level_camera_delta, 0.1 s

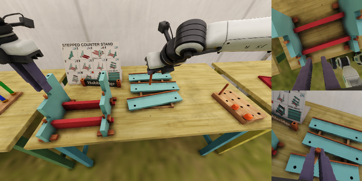R 76 262 409, -18 74 64, 96 0 28, 10. L -352 249 277, -1 100 0, 100 1 -9, 23. Base. Head 3 43. Camera 532, 0 69 73, 100 0 0

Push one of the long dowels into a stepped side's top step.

R446486499500494501490 L500500500500500500500 B500500500 E500500
